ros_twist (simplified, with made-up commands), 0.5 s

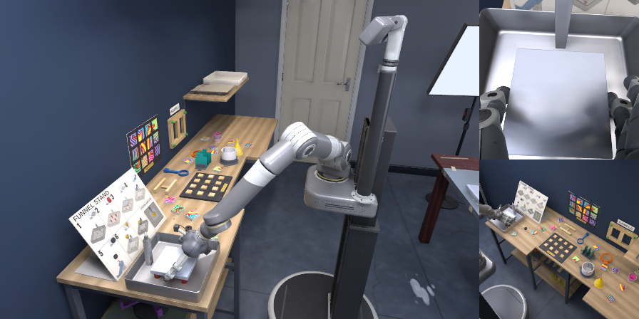R 616 448 47, 60 2 -80, 3 -100 0, 140, tips 0 -84 177, 30 101 174, 0 80 179, -30 100 174. Base. Camera 150 1334 951, 22 -88 -43, -97 -25 1

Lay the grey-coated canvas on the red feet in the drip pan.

twist: {linear: {x: 0.000, y: 0.001, z: -0.003}, angular: {x: 0.00, y: 0.00, z: 0.00}}
gripper: {position: 0.149}
thumb: {thumb_x: 0.000, thumb_y: -0.013, thumb_z: -0.001}
index: {index_x: 0.000, index_y: 0.000, index_z: 0.000}
middle: {middle_x: 0.000, middle_y: 0.019, middle_z: -0.001}
ring: {ring_x: 0.000, ring_y: 0.000, ring_z: 0.000}
cmd_vel: {linear: {x: 0.000, y: 0.000}, angular: {z: 0.000}}
